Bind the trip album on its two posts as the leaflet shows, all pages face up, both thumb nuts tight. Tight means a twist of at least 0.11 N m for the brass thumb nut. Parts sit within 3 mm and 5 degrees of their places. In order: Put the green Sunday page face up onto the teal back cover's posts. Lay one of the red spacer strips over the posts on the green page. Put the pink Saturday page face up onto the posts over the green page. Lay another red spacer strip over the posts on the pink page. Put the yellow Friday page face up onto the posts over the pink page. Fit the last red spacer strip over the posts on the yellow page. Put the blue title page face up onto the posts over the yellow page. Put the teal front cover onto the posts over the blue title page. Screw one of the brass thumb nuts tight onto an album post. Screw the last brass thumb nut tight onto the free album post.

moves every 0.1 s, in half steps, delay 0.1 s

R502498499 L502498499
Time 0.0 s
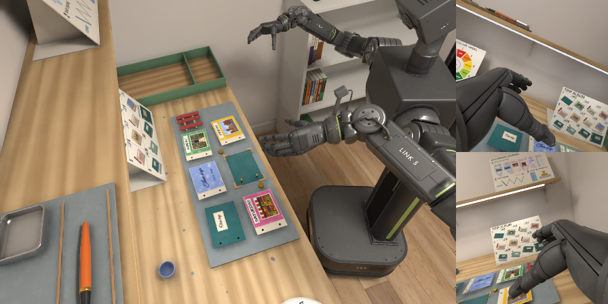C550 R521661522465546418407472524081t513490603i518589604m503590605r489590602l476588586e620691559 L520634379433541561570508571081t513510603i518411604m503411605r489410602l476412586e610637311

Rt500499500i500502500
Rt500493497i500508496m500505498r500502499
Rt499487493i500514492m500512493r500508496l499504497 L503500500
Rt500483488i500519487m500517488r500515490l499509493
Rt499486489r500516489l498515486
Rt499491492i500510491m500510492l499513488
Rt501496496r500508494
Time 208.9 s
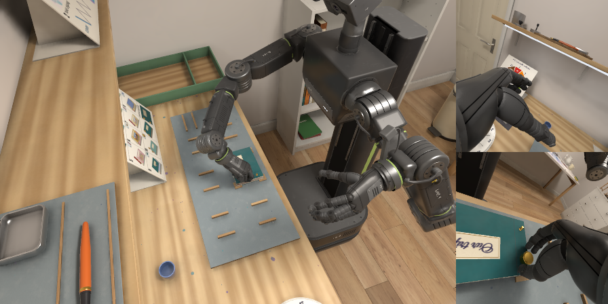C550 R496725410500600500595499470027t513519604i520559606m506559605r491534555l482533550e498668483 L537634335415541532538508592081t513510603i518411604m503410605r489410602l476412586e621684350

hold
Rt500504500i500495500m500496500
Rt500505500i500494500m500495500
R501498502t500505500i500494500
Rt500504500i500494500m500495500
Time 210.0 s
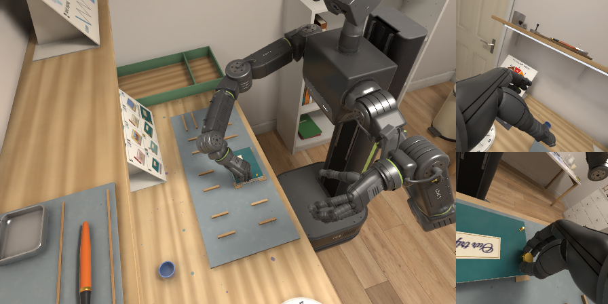C550 R496725410500600500596501471015t513524605i520550606m505552605r491534555l482533550e498668482 L537634335415541532538508592081t513510603i518411604m503410605r489410602l476412586e621684350

R501498502500512500500i499492498m500494498l501501498
R501498502498550501500t500513496r500500498l501500498
R502498503498588501500i498492497r500500498l500500498e460484584
R501498504498614501500r500500498l500500498
R501498504497620500500e467448584
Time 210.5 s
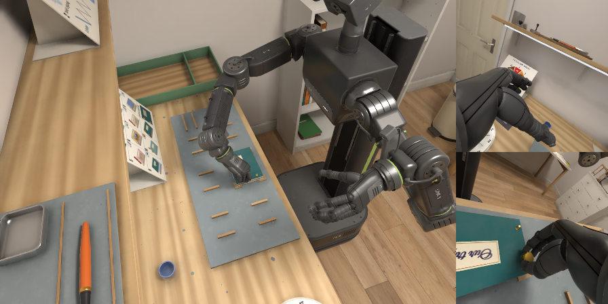C550 R496725410499600501590501456013t513526604i521550606m505552605r491534552l483533547e495667489 L538634335415541532538508592081t513510603i518411604m503410605r489410602l476412586e621684350

R500498503496618498500r500501498l500500498
R501498502496612498500e497390517
R501498502496592498500
R502498503497572500500t502513496r500501498l500501499
R500498503497556500500
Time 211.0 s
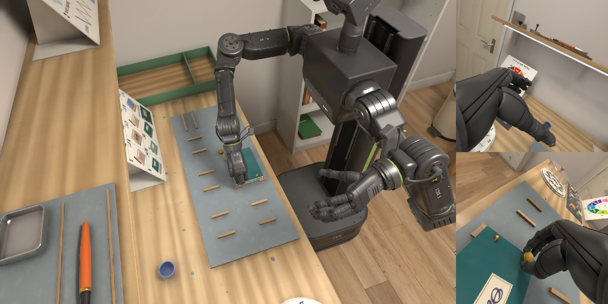C550 R496725410499600501519501402013t512526604i520550605m505552605r492535549l482533544e491649499 L537634336415541532538508592081t513510603i518411604m503410605r489410602l476412586e621684350

R499498506500550500500e553402434
R500498507500548500500
R504500505502566499500e481538521
R502498503497592500500e458600541
R498496504496614501500e469606518
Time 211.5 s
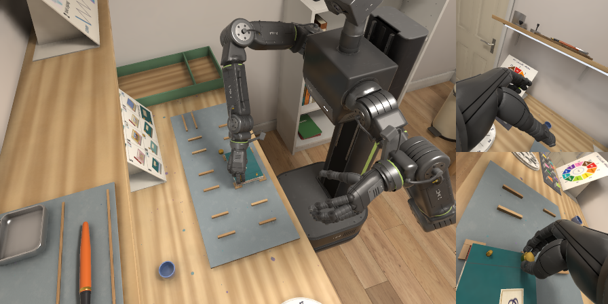C550 R497725410499600501484501401013t512526604i520550605m505552605r492535547l482534543e497635491 L538634335415541532538508592081t513510603i518411604m503410605r489410602l476412586e621684350

R497496502497624502500t504512497m500492497r500501499l500501499
R500496503498626501500
R501498502498626501500e522562432
R502498503500626500500e541518411
R504500505501624502500e568466389
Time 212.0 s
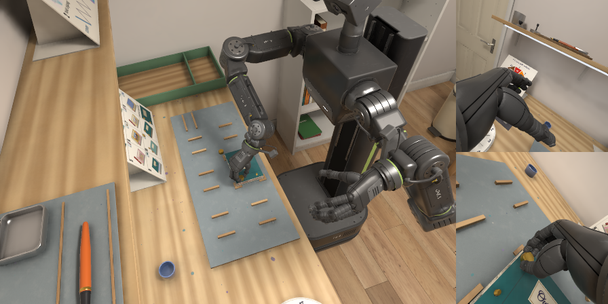C550 R496725410500600500411500454013t513525604i520550605m506552605r492536547l481535542e495651488 L538634335415541532538508592081t513510603i518411604m503410605r489410602l476412586e621684350

R504496505501596502500e567446402
R504496505502558503500
R504496505501524502500
hold
R501498504
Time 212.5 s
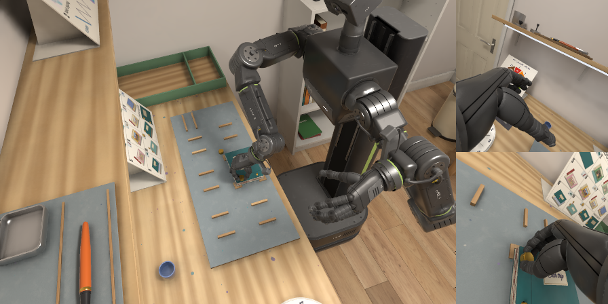C550 R496725410499600500401499513013t514525604i520550605m506552605r492536547l481535542e505646473 L538634335415541532538508592081t513510603i518411604m503410605r489410602l476412586e621684350

hold
R502498503t500509497i499495498m500496498
Rt500502500i500499500m500499500
Rt500499500i500501500m500501500
Rt500499500i500501500m500501500
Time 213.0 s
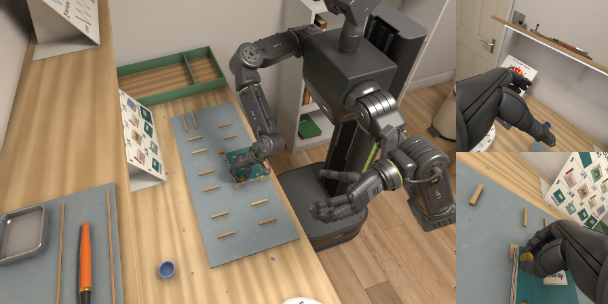C550 R496725410499600500401499514013t514525604i520550605m506552605r492536547l481535542e505646472 L537634335415541532538508592081t513510603i518411604m503410605r489410602l476412586e621684350

Rt500498500i500502500m500502500
Rt500498500i500502500m500503500
Rt500495500i500508500m500505500r500500501l500500501
Rt500497500i500506500m500505500r500497503l501498504
Rt499498500r500499504l500499503
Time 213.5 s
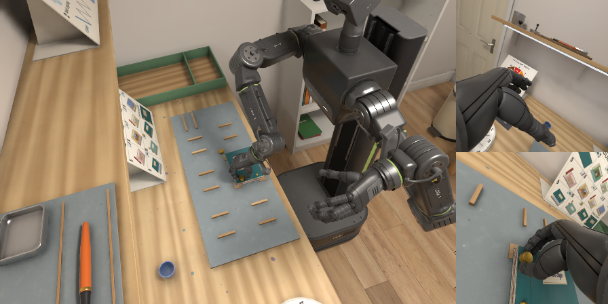C550 R496725410499600500401499514024t514520605i520556606m506557605r492536547l481535543e505646473 L537634336415541532538508592081t513510603i518411604m503410605r489410602l476412586e621684350

Rr500497504l501498505
Rr500499505
Rl501499503
R501498502500496500500r500501503
R501500502500482500500r500500501l500500501
